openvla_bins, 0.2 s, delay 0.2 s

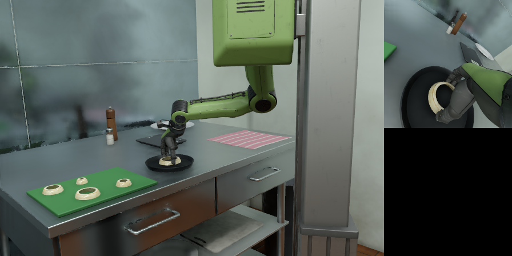R -87 118 1355, 4 98 20, -39 -17 90, 72, tips 15 4 124, 24 91 125, 6 91 125, -10 42 58. Base. Camera 411, -3 -98 -20

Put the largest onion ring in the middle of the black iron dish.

127 129 128 128 127 128 152 128 125 128 128 129 128 128 130 128 128 128 128 128 128 128
